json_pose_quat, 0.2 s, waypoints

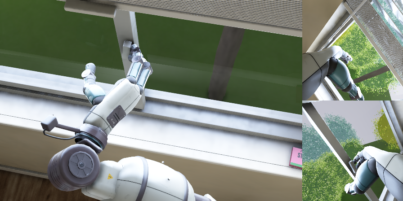R 588 -287 1504, 85 38 -36, 47 -87 17, 77, tips 22 13 153, 28 116 154, 5 105 155. L 433 158 1671, 60 -77 -23, -74 -64 21, 119, tips 21 14 152, 30 -130 154, 6 -130 154. Camera 192 -488 2358, 35 11 -93, 20 -98 -4
{"right": {"position": [0.588, -0.287, 1.504], "rotation": [0.067, -0.787, -0.248, -0.561], "gripper": 0.077, "thumb": [0.022, 0.013, 0.153], "index": [0.028, 0.116, 0.154], "middle": [0.005, 0.105, 0.155]}, "left": {"position": [0.433, 0.158, 1.671], "rotation": [0.333, 0.737, -0.266, 0.525], "gripper": 0.119, "thumb": [0.021, 0.014, 0.152], "index": [0.030, -0.130, 0.154], "middle": [0.006, -0.130, 0.154]}}

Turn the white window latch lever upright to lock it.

{"right": {"position": [0.585, -0.266, 1.510], "rotation": [0.061, -0.783, -0.258, -0.563], "gripper": 0.066, "index": [0.033, 0.100, 0.155], "middle": [0.006, 0.103, 0.155]}, "left": {"position": [0.433, 0.154, 1.672], "rotation": [0.334, 0.736, -0.265, 0.526]}}
